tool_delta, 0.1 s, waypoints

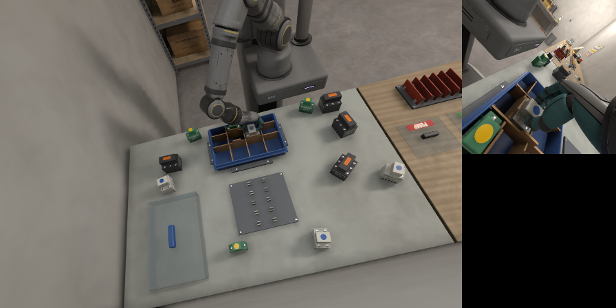R -38 700 474, 2 100 -1, 98 -2 21, 27, tips 14 18 105, 18 57 106, 3 57 106. Base. Camera 773, -15 87 46, 99 17 0

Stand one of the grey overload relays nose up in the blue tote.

R500501481500500500504t500498500i500503500m500502500 B500500500
